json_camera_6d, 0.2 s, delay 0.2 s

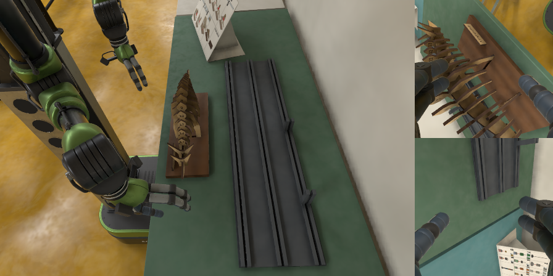R -85 163 613, 70 42 58, 72 -42 -56, 78, tips 0 -49 146, 12 47 147, -12 47 147. L -235 -184 919, 40 90 19, -31 -6 95, 79, tips 0 49 145, 12 -47 147, -12 -47 147. Base. Camera 810, -7 -59 -80
{"right": {"position": [-0.085, 0.163, 0.613], "rotation": [-0.008, -0.805, 0.594, 0.719, -0.417, -0.556], "gripper": 0.078, "thumb": [0.000, -0.049, 0.146], "index": [0.012, 0.047, 0.147], "middle": [-0.012, 0.047, 0.147]}, "left": {"position": [-0.235, -0.184, 0.919], "rotation": [-0.859, 0.442, -0.259, -0.314, -0.056, 0.948], "gripper": 0.079, "thumb": [0.000, 0.049, 0.145], "index": [0.012, -0.047, 0.147], "middle": [-0.012, -0.047, 0.147]}, "base": [0.000, 0.000, 0.000]}

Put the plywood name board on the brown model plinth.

{"done": true}
